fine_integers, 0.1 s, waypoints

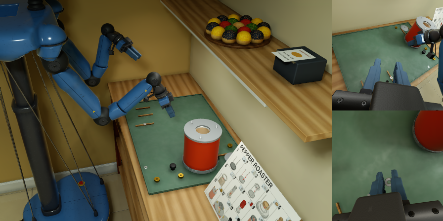R 610 -264 177, 40 -9 -91, -22 -98 0, 17. L 502 53 374, 61 -58 -54, -62 -78 13, 28. Base. Camera 157 -1654 1156, 24 80 -55, 96 -28 1
60955,-26425,17717,30067,-3273,6479,1673,50198,5302,37414,23324,-7213,11880,2818,0,0,0

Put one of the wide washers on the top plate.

65440,-31744,21337,30247,-2435,6707,977,50250,5252,37461,23407,-7316,11773,2818,-4,26,3
